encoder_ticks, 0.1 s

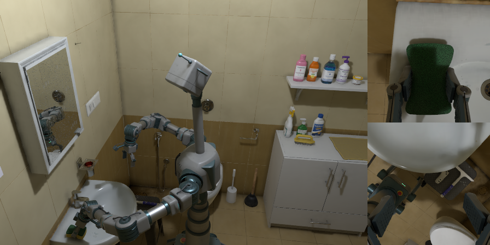R joints 102 32 -75 110 -84 97 -146, 455 -71 1035, 12 12 -99, 70 -71 0, 96. L joints 94 50 -104 89 66 -54 50, 651 308 833, 49 2 -87, 2 -100 -1, 45. Torso joints 293. Base. Camera -67 1339 2162, 11 -86 -50, -99 -13 1
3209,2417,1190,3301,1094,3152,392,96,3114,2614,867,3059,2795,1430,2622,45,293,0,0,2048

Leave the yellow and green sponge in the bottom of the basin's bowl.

3208,2418,1190,3302,1094,3152,393,96,3135,2614,878,3117,2805,1373,2658,44,293,0,0,2048
